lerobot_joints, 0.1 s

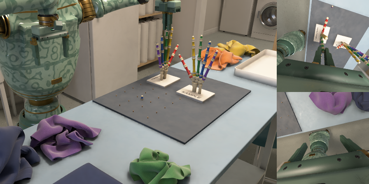R joints 125 44 -89 126 -105 115 -135, 381 -157 1040, 0 0 -100, 0 -100 0, 110. L joints 127 65 -92 95 -129 135 -109, 494 390 1079, 5 -1 -100, 100 0 5, 11. Torso joints 244. Base. Camera 1269 -737 1391, -58 70 -43, 76 65 2
{"right_j1.pos": 124.7, "right_j2.pos": 44.0, "right_j3.pos": -88.7, "right_j4.pos": 126.2, "right_j5.pos": -104.9, "right_j6.pos": 115.2, "right_j7.pos": -135.1, "right_grip.pos": 100, "left_j1.pos": 126.7, "left_j2.pos": 64.9, "left_j3.pos": -92.2, "left_j4.pos": 95.2, "left_j5.pos": -129.0, "left_j6.pos": 135.1, "left_j7.pos": -108.7, "left_grip.pos": 10, "t1.pos": 243.7, "forward.pos": 0.0, "left.pos": 0.0, "turn_left.pos": 0.0}

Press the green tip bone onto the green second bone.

{"right_j1.pos": 124.7, "right_j2.pos": 44.0, "right_j3.pos": -88.7, "right_j4.pos": 126.2, "right_j5.pos": -104.9, "right_j6.pos": 115.3, "right_j7.pos": -135.1, "right_grip.pos": 100, "left_j1.pos": 126.7, "left_j2.pos": 64.8, "left_j3.pos": -92.2, "left_j4.pos": 95.2, "left_j5.pos": -129.0, "left_j6.pos": 135.1, "left_j7.pos": -108.6, "left_grip.pos": 0, "t1.pos": 243.5, "forward.pos": 0.0, "left.pos": -0.1, "turn_left.pos": 0.0}
